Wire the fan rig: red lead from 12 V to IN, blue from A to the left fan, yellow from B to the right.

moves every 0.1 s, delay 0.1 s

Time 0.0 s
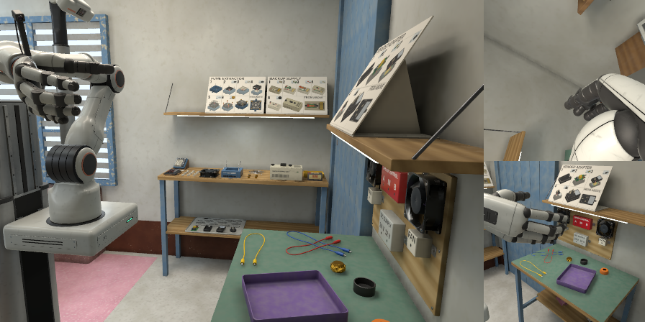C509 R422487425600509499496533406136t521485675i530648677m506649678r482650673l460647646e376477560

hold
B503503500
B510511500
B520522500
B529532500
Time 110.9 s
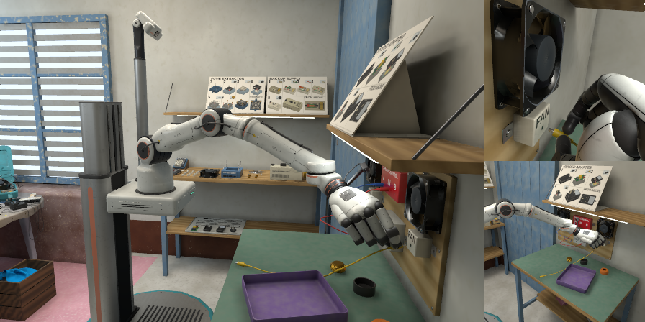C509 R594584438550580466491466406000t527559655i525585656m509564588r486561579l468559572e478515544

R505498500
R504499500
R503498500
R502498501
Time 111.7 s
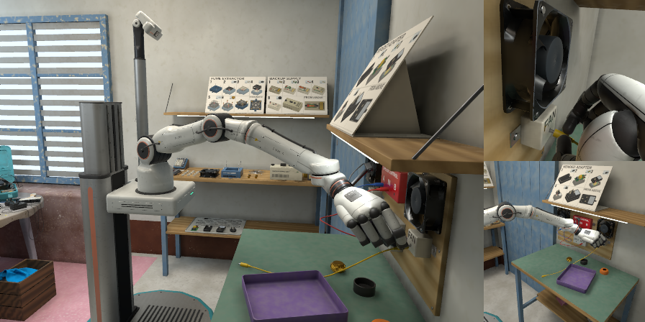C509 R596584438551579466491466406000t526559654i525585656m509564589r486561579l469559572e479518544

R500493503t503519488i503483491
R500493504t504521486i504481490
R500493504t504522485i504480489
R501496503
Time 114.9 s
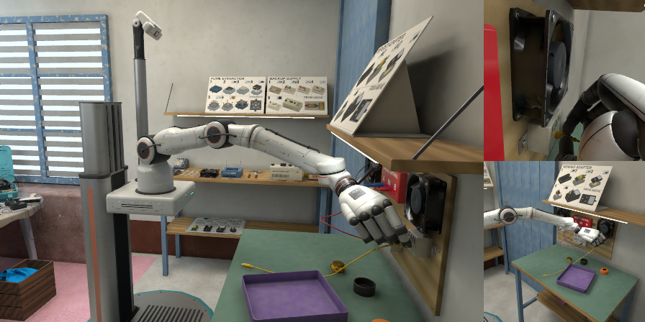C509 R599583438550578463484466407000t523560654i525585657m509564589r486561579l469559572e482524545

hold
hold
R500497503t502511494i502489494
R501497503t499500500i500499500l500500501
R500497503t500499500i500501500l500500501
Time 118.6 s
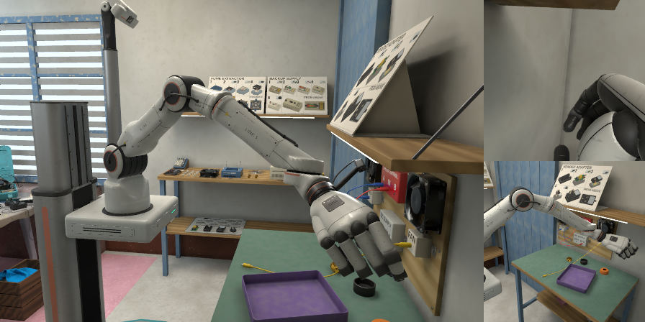C509 R566572375550578463484466407011t524544654i525590657m509562605r486557594l470555584e457491482

B500447499
B500454499
B500462500
B500471500
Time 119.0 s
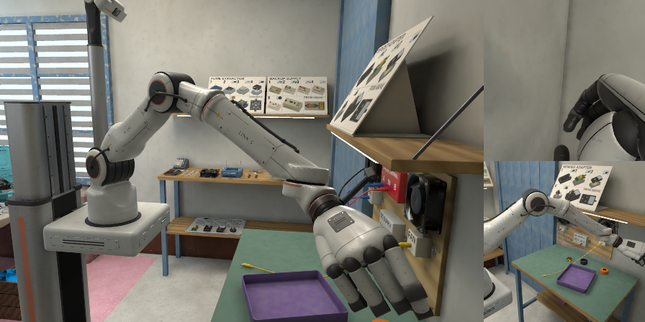C509 R563572354550578463484466407011t524544654i525590657m509562605r486557594l470555584e454491461

B500481500
B500491500
hold
R499498502
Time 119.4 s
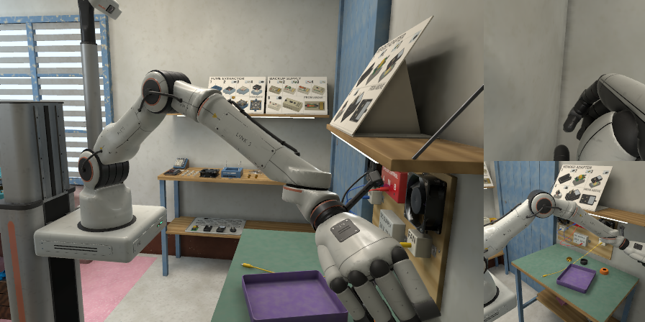C509 R563572349550578463484466407011t524544654i525590657m509562605r486557594l470555584e454491456

hold
hold
R498501507501497504500
R497503515502494508500
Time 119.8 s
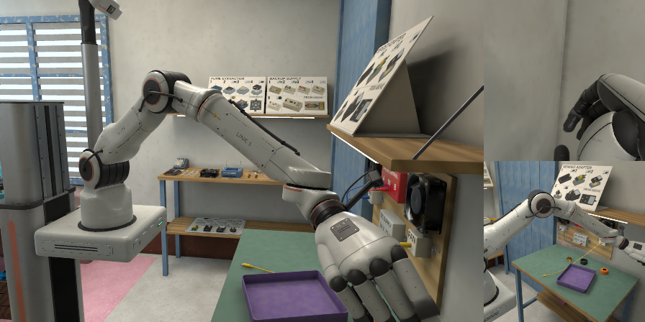C509 R562573350549579464487466407011t524544654i525590657m509562605r486557594l470555584e453491456

R496504522502491512500
R495506527503489515500
R494507533504487517500
R493507537505485518500
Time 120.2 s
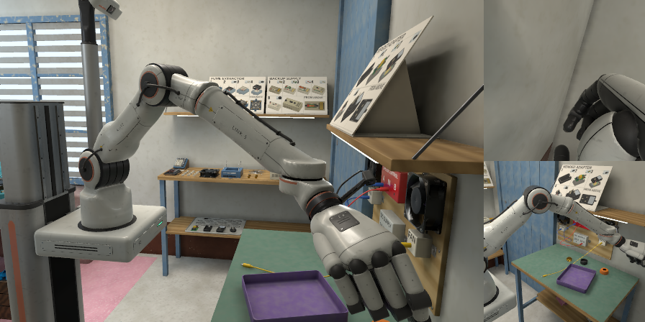C509 R560576362536590474509469405011t524544654i525590657m509562605r486557594l470555584e451486460

R491507539505483517500
R490506538505482515500
R490506538505482515500
R490505538505483514500
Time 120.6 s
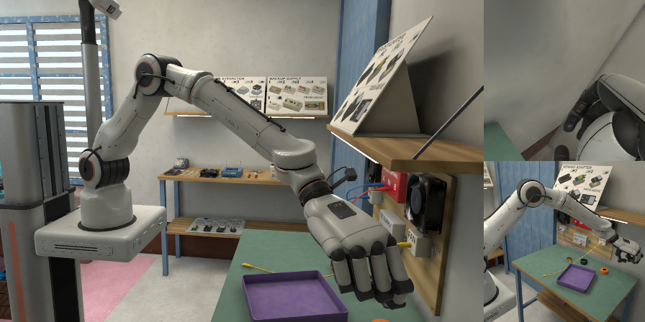C509 R555580380518598487539481410011t524544654i525590657m509562605r486557594l470555584e447480464

R490506539505482513500
R489507538505482513500
R488507537505481512500
R488508539506480512500
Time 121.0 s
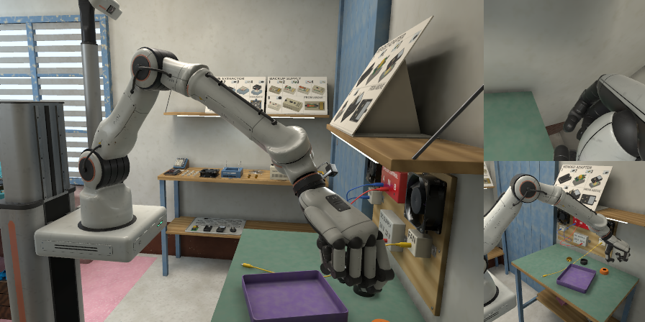C509 R550584397500600495564496423011t524544654i525590657m509562605r486557594l470555584e443476468

R487508540506480511500
R487509540507480511500
R485509540508479511500
R484509540508477510500
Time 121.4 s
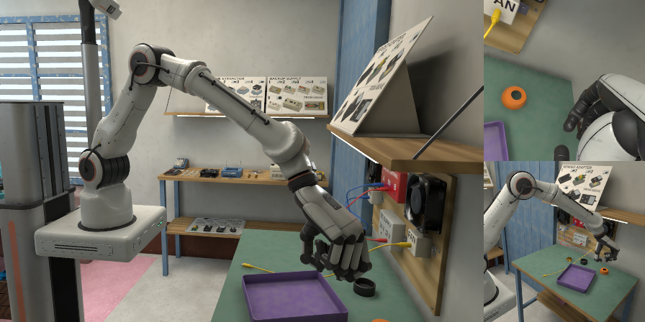C509 R544588415484599501584515448011t524544654i525590657m509562605r486557594l470555584e442474470

R484509540508477508500
R483510540509477508500
R483510540510477508500
R483509539511477506500
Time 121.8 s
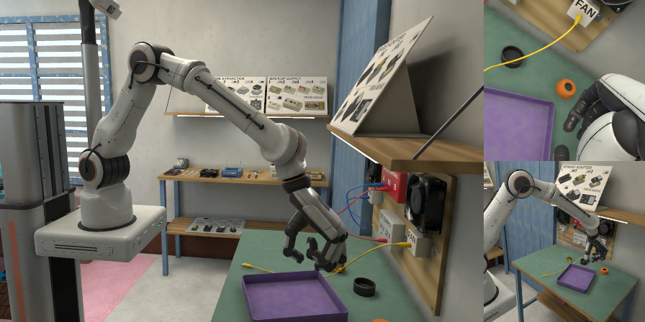C509 R536592432471596503594530482011t524544654i525590657m509562605r486557594l470555584e441473472

R482510539511476505500
R482511538511477505500
R483512537512477505500
R482512536512477504500
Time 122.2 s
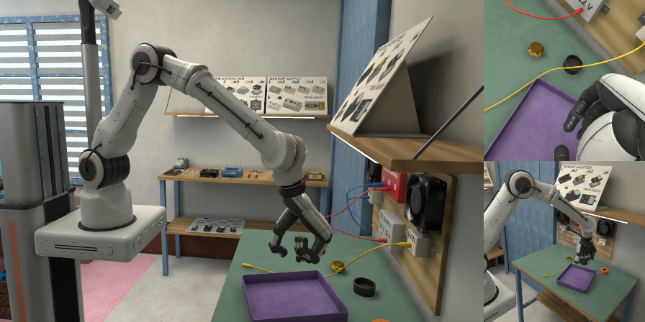C509 R529597449462592505591536522011t524544654i525590657m509562605r486557594l470555584e443474472

R481513536512477503500
R481514537512477503500
R480517537512477503500
R480517536512477502500
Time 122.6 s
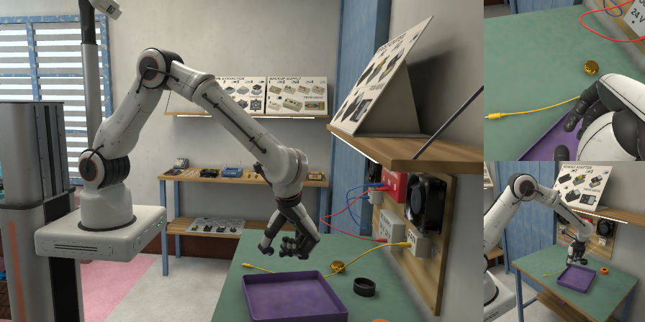C509 R521603465457590505575532558011t524544654i525590657m509562605r486557594l470555584e448477472

R479517535512478502500
R480517533512479502500
R482516529511481502500
R486512523509485501500
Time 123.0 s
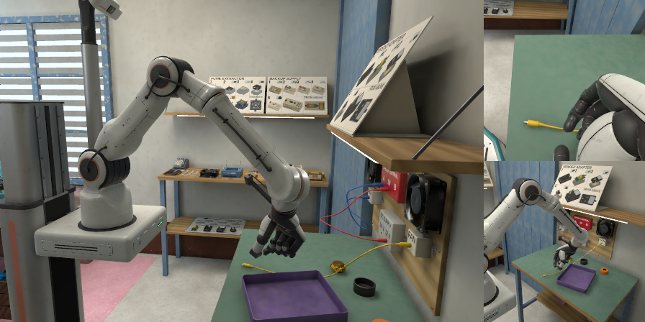C509 R512611479454589504551522583011t524544654i525590657m509562605r486557594l470555584e454482473

R489509517507490501500
R492507512505493501500
R495503506503496501500
hold
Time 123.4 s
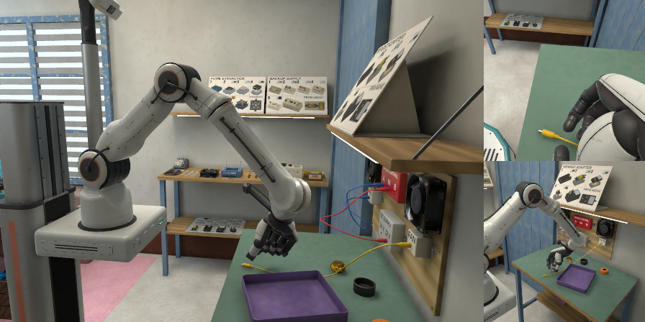C509 R509614485453588505540516590011t524544654i525590657m509562605r486557594l470555584e457485474

hold
hold
R498502503
R495504507
R493507511
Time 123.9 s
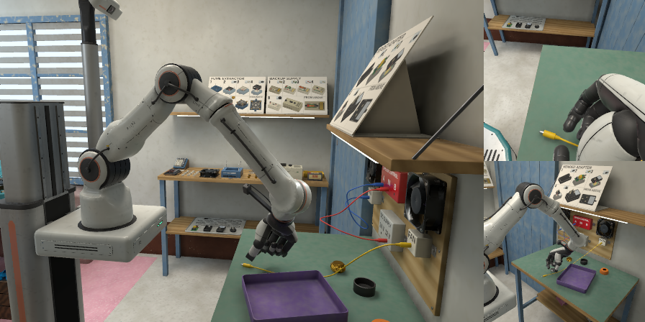C509 R509614486453588506540516590011t524544654i525590657m509562605r486557594l470555584e458485474

R493509512
R492513512500499500500
R493515511
R495514508
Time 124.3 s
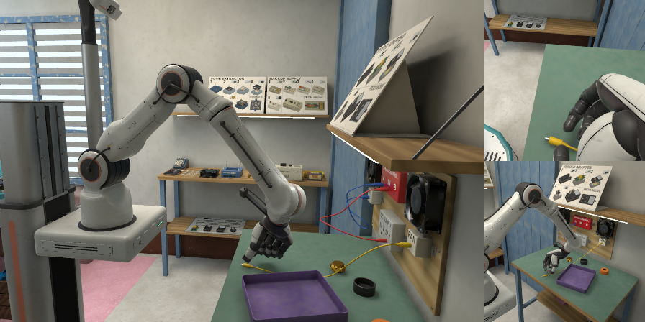C509 R506619491452588505539516591011t524544654i525590657m509562605r486557594l470555584e459486476

R497513504
R498510501
R499507500
R499505500
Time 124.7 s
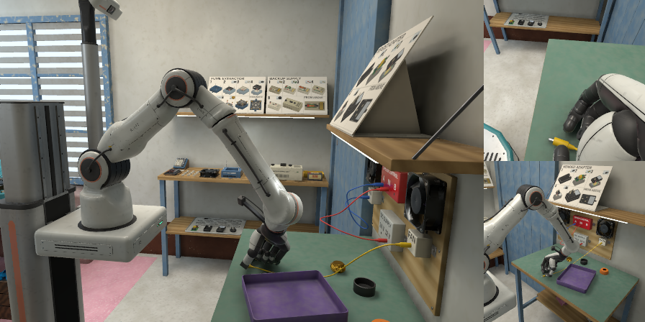C509 R505625493452588505539516591011t524544654i525590657m509562605r486557594l470555584e461489476

R499504500
R499503499
hold
hold
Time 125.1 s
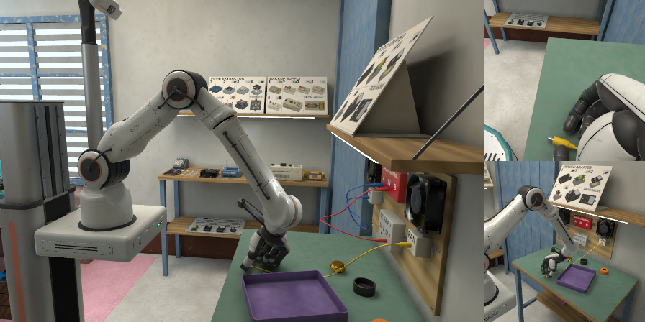C509 R505626493453588506539515591010t524544654i525589656m509562605r486557594l470555584e461489476

Rt500502500i500498501
R499501499t500504500i500496501
R499500499t500504500
R498500499t500504500i500496501
Ri500496500
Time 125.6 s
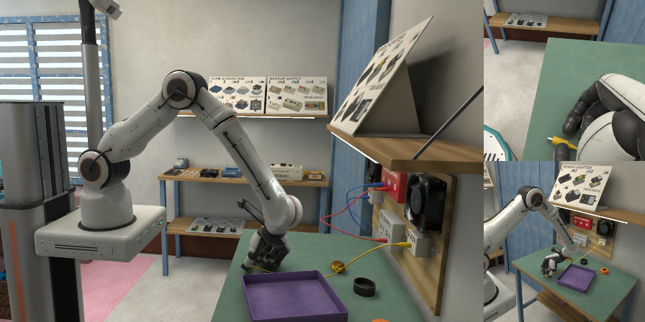C509 R505626493453588505539515591004t524548655i525585656m509562605r486557594l470555584e461489476

Rt500503500i500495500
Rt500503500i501495500
Rt500503500i501495500
Rt500499500i501495500
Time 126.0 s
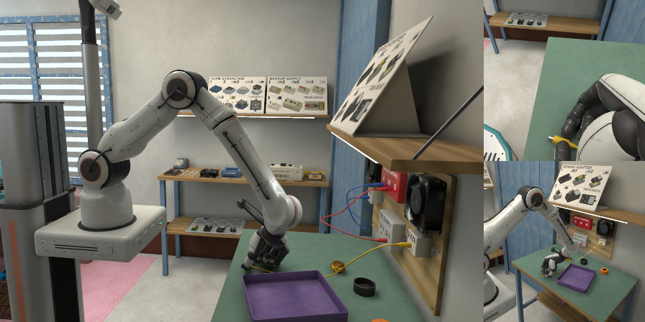C509 R505626493453588505539516591000t525551655i526580657m509562605r486557594l470555584e461489476

Rt500498500i500495500
Rt500499500i499500500
Rt500505498i500498498m500500499r500500498l500500499
R499500499m500500497r500501496l500501497
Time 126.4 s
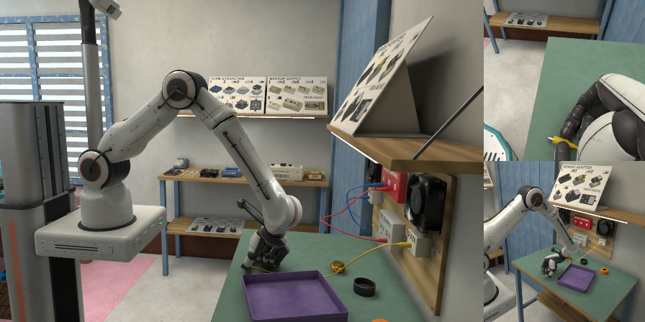C509 R505626493453588505539516591000t524550654i526577656m509562605r486557594l470555584e461489476

Ri500497499m500500496r500500496
R499500500t501505498i501496498m500500495r500500496l501501497
Ri501495498m500500496r500501496l501501497
R499501500t500506498m500500496l501501497
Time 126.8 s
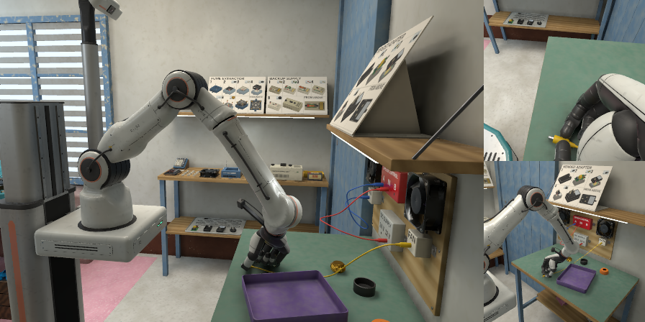C509 R505626493453588505539516591000t525551654i526577656m509562599r486557589l470557580e461489476

Rt500507498i501494497r500501497l500500498
R499500500i501494497m500500498
Rt501508497i501493497l500500499
Ri501493496
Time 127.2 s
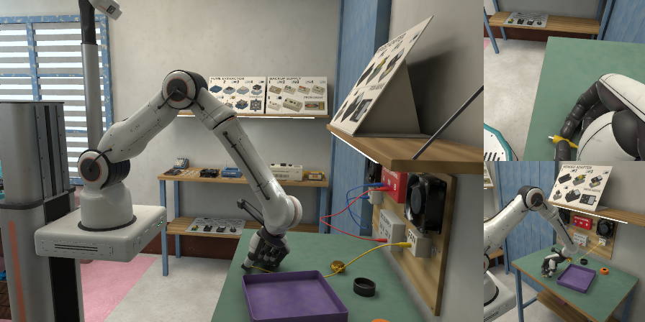C509 R505626493453588505539516591000t525551655i526577656m509562596r486558586l469557578e461489476

Rt501509496i502492496
Ri502491495
R499500500t501510495
R499497500t501511495i501490495
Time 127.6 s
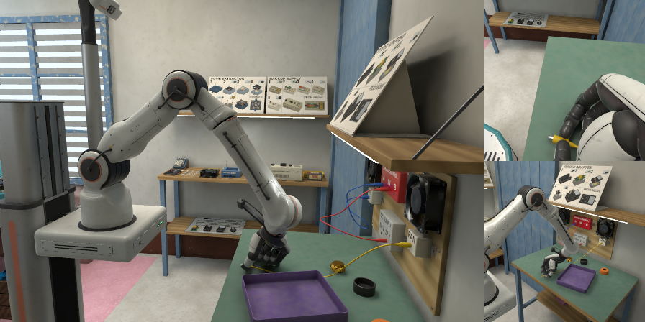C509 R505626493453588505539516591000t525551655i527577657m509562596r486558586l469557578e461489476

R499493500
R499488500t501512495i502489494m500500499r500501499
R499484500
R499481500t501513494i502488493l501500499
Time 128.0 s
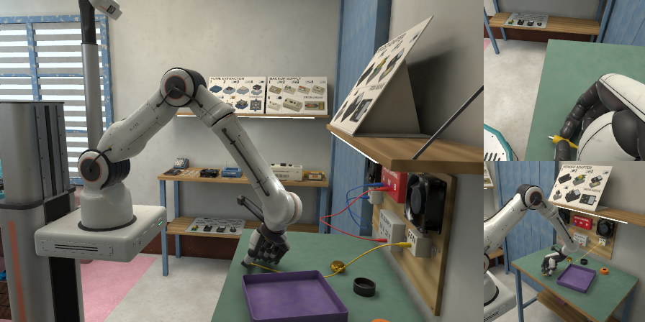C509 R505622493453588505539516591000t525552655i527577657m509562596r486559585l469557577e459487476

R499480500
R499482500t502514493i503487492m500500499r499500499
R499486500
R499492500t502515492i503486491m500501498r500501499l500500499
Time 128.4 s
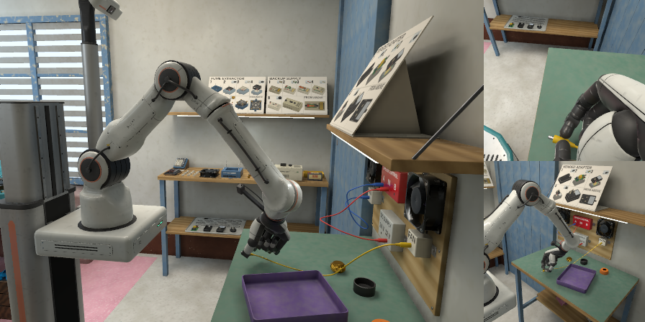C509 R505615493453588505539516591000t525552655i529577657m509562595r486559584l470557577e456483477

hold
Rt501516492i500484490r500501498l500501499
hold
Rt502517491i500483489m500500499l501501499
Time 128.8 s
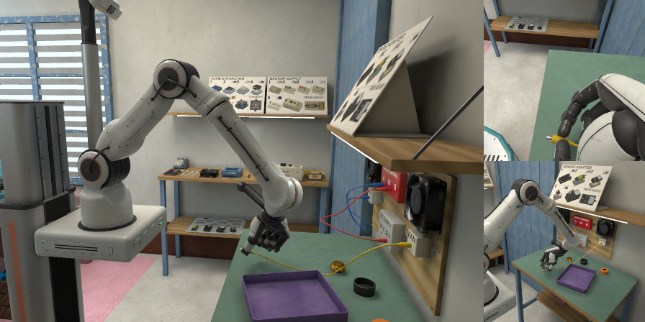C509 R505614493453588505539516591000t525552655i532577657m509563593r486560583l469558575e456482478

hold
Rt502515493i500487493m500500499r500500499
Rt504516493m500500499l500500499
Rt504516492i503486492m500500499r500501499
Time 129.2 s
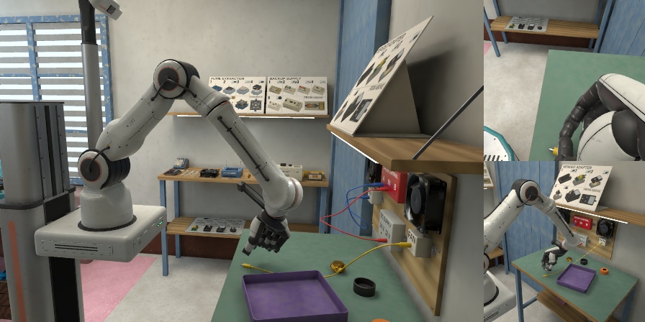C509 R505614493453588505539516591000t523557653i528572654m509563592r486560582l470559575e456482478

Rt504517491i503485491m500500499r500501499
R500493499t503513493i502489493m500500501r500500501l501500501
R501483498t502500498i500503498m500500503r499500504l500499502
R502473496501500499500t501488501i498516502m500499510r500499507l501497508
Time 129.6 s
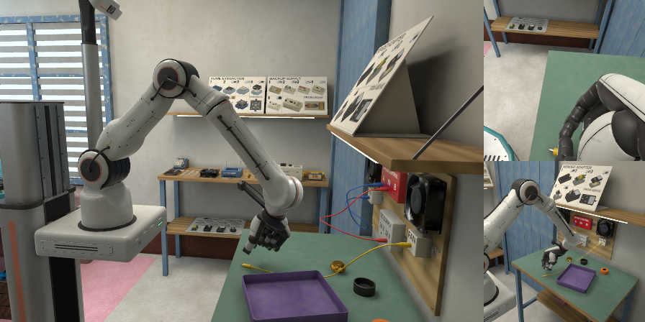C509 R505611493453588505539516591000t523557653i527572654m509563593r486560583l469558575e454481478

R502467494501501499500t501485502i498519503m500499507r500499505l500498505
R506478488i498515503r500499503
R510498482500500500500m500500503r500500503l500500503
R509517483m499500506r500500503l501499504
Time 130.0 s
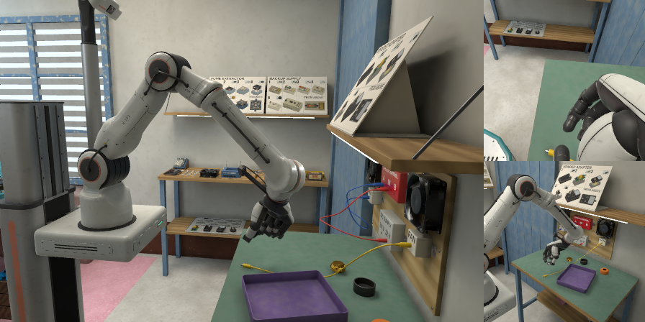C509 R508603488454589506540514591013t524543655i525591657m509562600r486559589l469556581e452479476

R504527489500499501500i500499500r500500503
R500525495499499501500t500501500i500499500r500499502l501500502
R499518497
R499510499499500500500r500499501
